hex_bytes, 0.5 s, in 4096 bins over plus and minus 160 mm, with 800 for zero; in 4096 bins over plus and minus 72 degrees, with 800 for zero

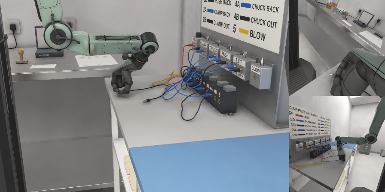R -106 466 1417, -12 98 -15, -62 4 78, 0, tips 22 43 128, 25 67 130, 8 53 78, -13 49 71. Base. Camera 477, 0 32 95, 100 1 0

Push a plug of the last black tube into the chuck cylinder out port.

8554855C076B82DB2DFFF8058327E68067CD7E08008037F07F58217D3800800800
